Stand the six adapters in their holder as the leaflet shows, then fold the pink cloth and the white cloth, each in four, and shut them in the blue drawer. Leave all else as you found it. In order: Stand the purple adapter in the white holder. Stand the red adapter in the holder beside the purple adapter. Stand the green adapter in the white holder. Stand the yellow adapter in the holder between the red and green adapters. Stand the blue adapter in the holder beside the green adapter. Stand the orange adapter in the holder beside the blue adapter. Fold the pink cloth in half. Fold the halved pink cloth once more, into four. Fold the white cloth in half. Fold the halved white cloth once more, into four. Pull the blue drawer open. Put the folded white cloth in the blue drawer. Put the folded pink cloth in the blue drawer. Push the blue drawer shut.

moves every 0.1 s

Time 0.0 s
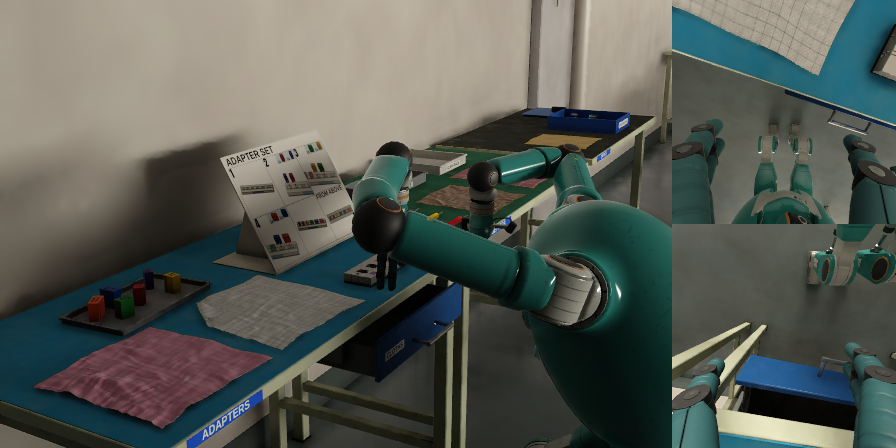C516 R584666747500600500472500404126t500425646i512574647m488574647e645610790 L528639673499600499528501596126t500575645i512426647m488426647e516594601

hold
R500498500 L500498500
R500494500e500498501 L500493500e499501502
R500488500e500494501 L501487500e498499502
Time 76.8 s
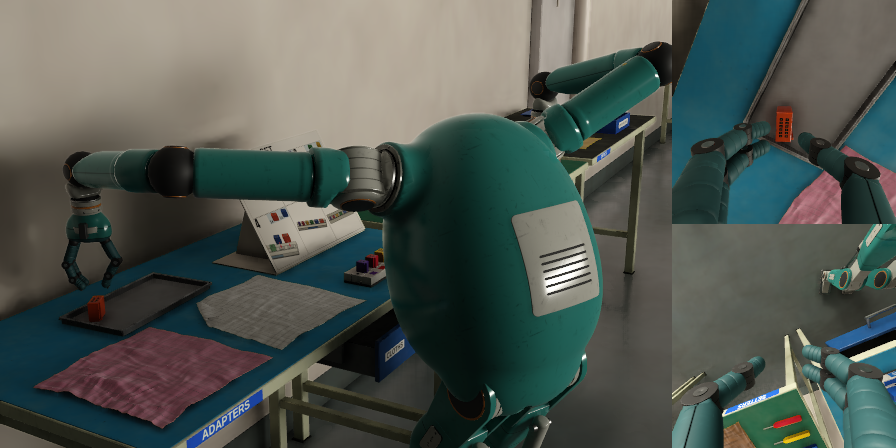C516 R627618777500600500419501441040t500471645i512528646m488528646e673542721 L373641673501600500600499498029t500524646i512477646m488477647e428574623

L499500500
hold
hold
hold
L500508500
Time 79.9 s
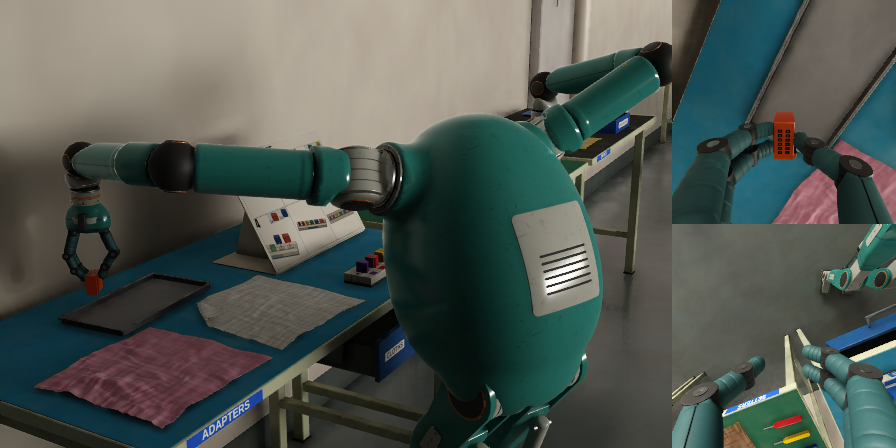C516 R627618777500600500419501441040t500471645i512528646m488528646e673542721 L374636673500600500600500497018t500518645i512482646m488483646e428572623

L509500505
L519500511500501500500
L531500518500503500500
L541500524500504500500
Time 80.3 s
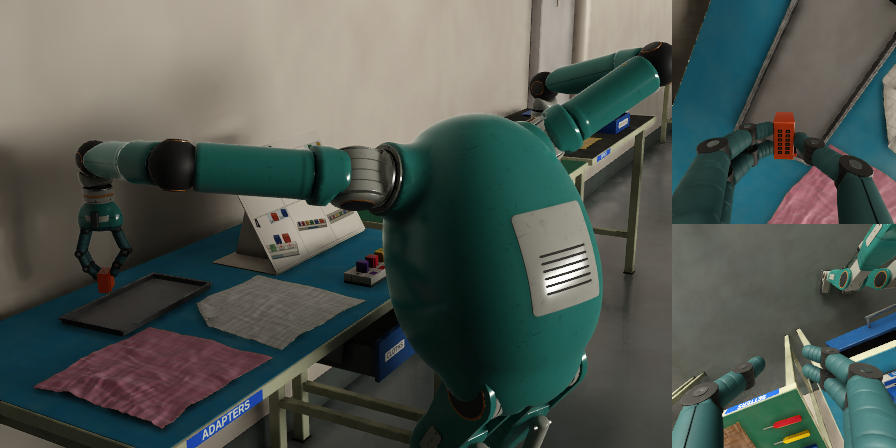C516 R627618777500600500419501441040t500471645i512528646m488528646e673542721 L381636678500600500600500495018t500518645i512482646m488483646e429571621

L550500528500504500500
L553500530501505500500
L554500531501505499500
L554500531500505499500
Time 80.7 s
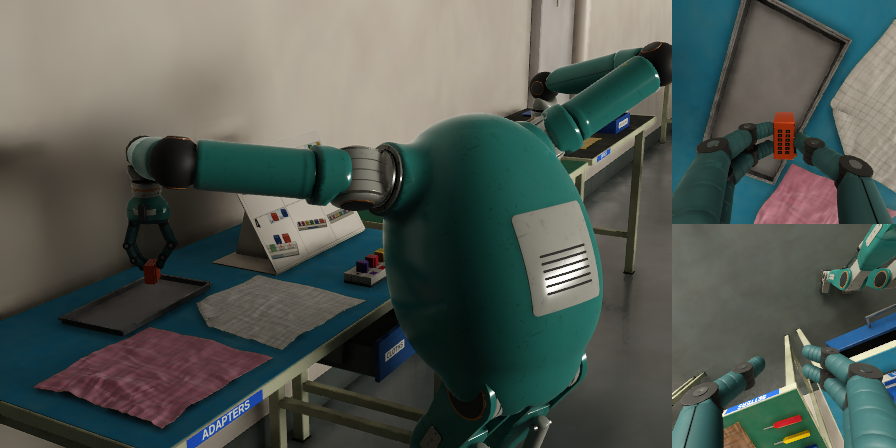C516 R627618777500600500419501441040t500471645i512528646m488528646e673542721 L404636690499600500599501488018t500518645i512482646m488483646e429569620

L555500531500505499500e497499515
L555500530500505499500
L554499530500504499500
L553499530500504499500
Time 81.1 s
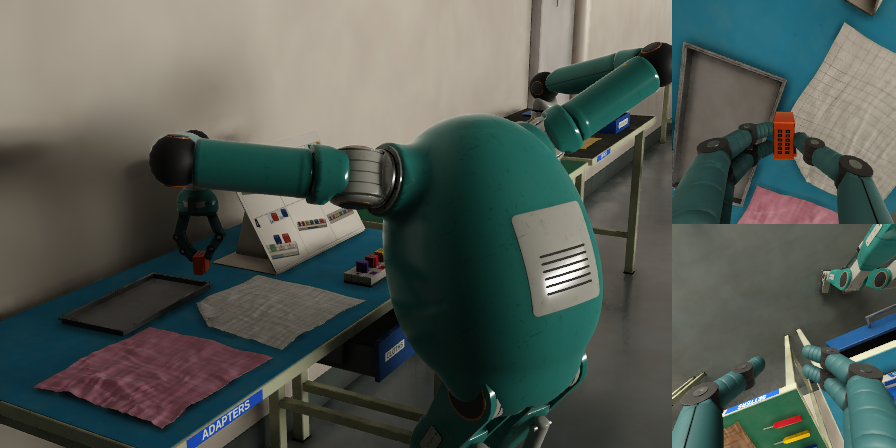C516 R627618777500600500419501441040t500471645i512528646m488528646e673542721 L427636703500600500598500481018t500518645i512482646m488483646e428570628

L554500531500505499500
L554500531500505500500
L554501532500505500500
L553500532500505499500e505506546
